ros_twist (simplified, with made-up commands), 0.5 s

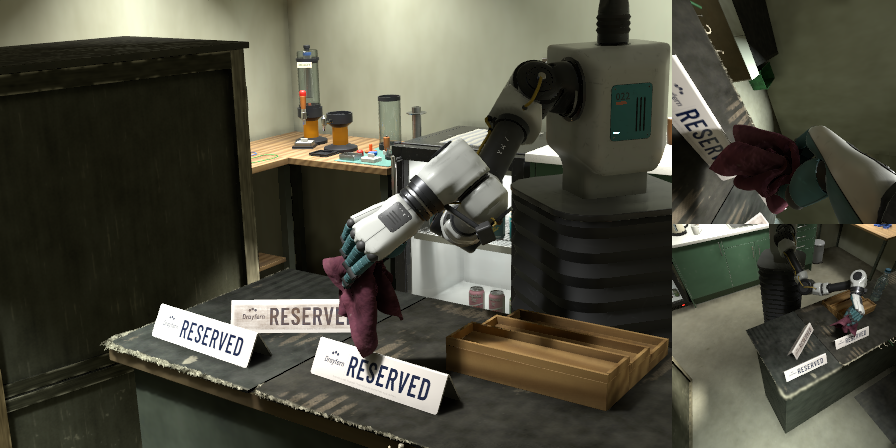R 419 -645 153, -51 -40 -76, 62 -79 0, 6, tips 15 33 123, 16 63 125, 6 45 63, -10 43 56, -22 42 51. Base. Camera 1726 -946 600, -94 20 -26, 22 97 -5

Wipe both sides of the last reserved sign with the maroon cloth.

twist: {linear: {x: -0.001, y: 0.000, z: 0.000}, angular: {x: 0.00, y: 0.00, z: 0.00}}
gripper: {position: 0.000}
thumb: {thumb_x: 0.000, thumb_y: 0.000, thumb_z: 0.000}
index: {index_x: 0.000, index_y: 0.000, index_z: 0.000}
middle: {middle_x: 0.000, middle_y: 0.000, middle_z: 0.000}
ring: {ring_x: 0.000, ring_y: 0.000, ring_z: 0.000}
little: {little_x: 0.000, little_y: 0.000, little_z: 0.000}
cmd_vel: {linear: {x: -0.201, y: -0.081}, angular: {z: 0.076}}
